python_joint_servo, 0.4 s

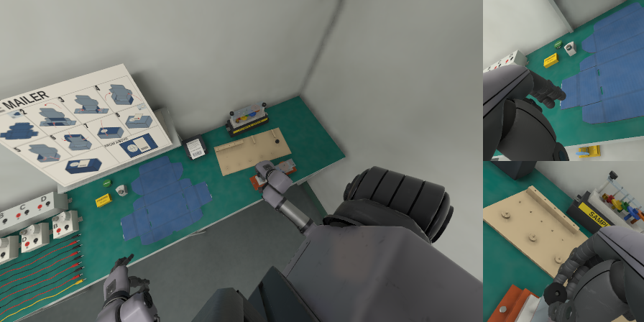R joints -32 -5 114 -21 -48 28, 286 -290 907, -1 -1 -100, 92 -39 0, 14, tips 14 32 124, 22 64 125, 5 57 123, -12 42 56, -28 41 51. L joints -20 24 124 14 -65 14, 380 347 1005, 0 0 -100, -100 0 0, 96, tips 15 12 123, 26 -105 124, 5 -106 125, -16 -106 122, -40 -102 103. Torso joints 642. Base. Camera 197 -42 1729, 24 -27 -93, -74 -67 0
right.servo_j([-0.559, -0.087, 1.991, -0.371, -0.843, 0.489])
right.gripper.move(0.014)
right.move_thumb(0.014, 0.032, 0.124)
right.move_index(0.022, 0.064, 0.125)
right.move_middle(0.005, 0.057, 0.123)
right.move_ring(-0.012, 0.042, 0.056)
right.move_little(-0.028, 0.041, 0.051)
left.servo_j([-0.347, 0.412, 2.162, 0.243, -1.142, 0.248])
left.gripper.move(0.096)
left.move_thumb(0.015, 0.012, 0.123)
left.move_index(0.026, -0.105, 0.124)
left.move_middle(0.005, -0.106, 0.125)
left.move_ring(-0.016, -0.106, 0.122)
left.move_little(-0.040, -0.102, 0.103)
torso.move(0.642)
base.move(0.000, 0.000, 0.000)

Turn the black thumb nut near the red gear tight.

right.servo_j([-0.557, -0.091, 1.990, -0.375, -0.843, 0.491])
right.gripper.move(0.015)
right.move_thumb(0.014, 0.031, 0.124)
right.move_index(0.022, 0.065, 0.125)
right.move_middle(0.005, 0.058, 0.123)
right.move_little(-0.027, 0.040, 0.051)
left.servo_j([-0.346, 0.415, 2.162, 0.244, -1.141, 0.249])
